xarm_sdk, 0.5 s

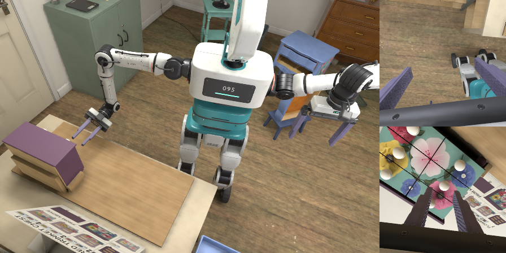R 304 -636 133, 96 -26 -2, 22 85 -47, 42. L 340 300 467, 0 0 -100, 0 -100 0, 128. Base. Camera 944 -82 1106, -65 -4 -75, -16 98 8
right.set_servo_cartesian([304.0, -635.5, 133.3, -92.1, 61.8, -107.1])
right.set_gripper_position(280)
left.set_servo_cartesian([340.3, 299.6, 466.9, 180.0, 0.0, 0.0])
left.set_gripper_position(850)
base.move(0.0, 0.0, 0.0)

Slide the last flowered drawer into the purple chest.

right.set_servo_cartesian([262.7, -625.0, 160.9, -91.7, 61.8, -106.7])
left.set_servo_cartesian([340.2, 299.5, 467.0, 180.0, 0.0, 0.0])
